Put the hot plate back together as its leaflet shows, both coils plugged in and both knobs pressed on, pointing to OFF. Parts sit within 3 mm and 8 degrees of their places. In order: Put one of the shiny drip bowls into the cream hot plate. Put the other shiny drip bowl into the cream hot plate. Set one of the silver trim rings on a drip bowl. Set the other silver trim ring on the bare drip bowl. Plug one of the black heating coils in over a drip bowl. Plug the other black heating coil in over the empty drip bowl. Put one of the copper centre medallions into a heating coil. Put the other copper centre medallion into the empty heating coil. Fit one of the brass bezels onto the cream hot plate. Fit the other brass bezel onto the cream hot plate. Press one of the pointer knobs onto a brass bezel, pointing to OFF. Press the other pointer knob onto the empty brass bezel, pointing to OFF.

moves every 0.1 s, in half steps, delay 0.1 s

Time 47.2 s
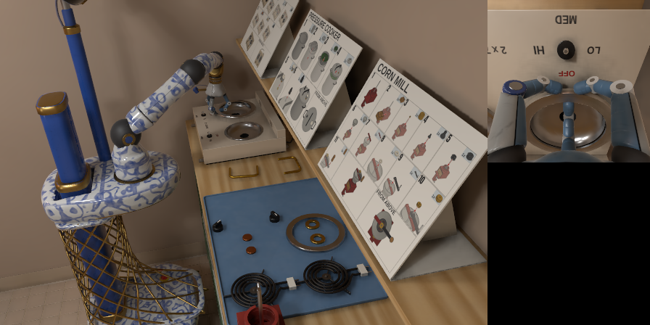C531 R449740762491600498533505594022t500481631i515508631m481511631e438660686

Ri498501500m503498499
R499502498t500499500i501500500m500500501
Rt500499500i501501500m499501500
Rt500498500i502501500m499501500
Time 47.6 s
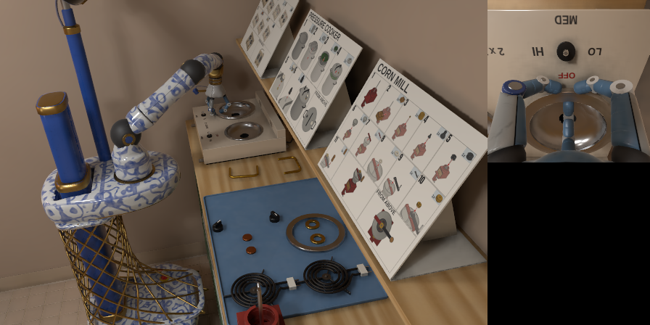C531 R449740762492600498533505594025t500480631i516508631m480511632e438661686

Rt500497500i502502500m498501500
Rt500494500i506504500m495503500
Rt500490501i510506501m491505503
Ri509506501m493504501
Rt500494501i506504501m497502500
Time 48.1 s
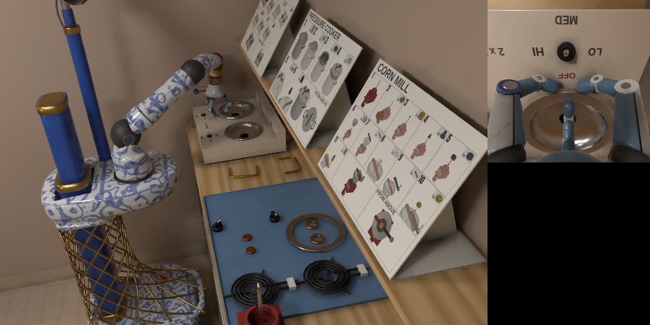C531 R449741762492600498533505594037t500473632i522512632m476514632e438661686

Ri503502501m499501500
hold
hold
R500486500501500497500
